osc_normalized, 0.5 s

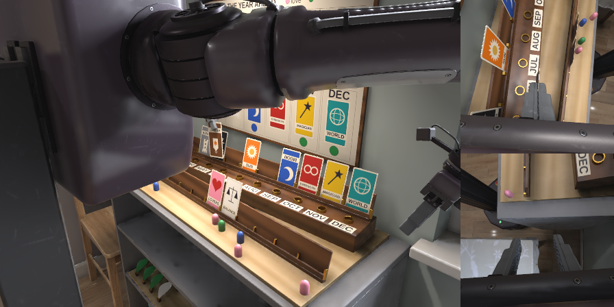R 441 -361 1074, -16 43 -89, 98 0 -18, 45. L 545 295 1116, -8 -53 -84, -100 0 9, 0. Base. Camera -175 -507 1428, 66 67 -36, 71 -71 -2

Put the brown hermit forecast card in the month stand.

[0.000, -0.010, -0.003, 0.000, 0.000, 0.000, 0.18, -0.001, -0.011, 0.003, 0.000, 0.000, 0.000, 1.00, 0.008, 0.243, 0.000]
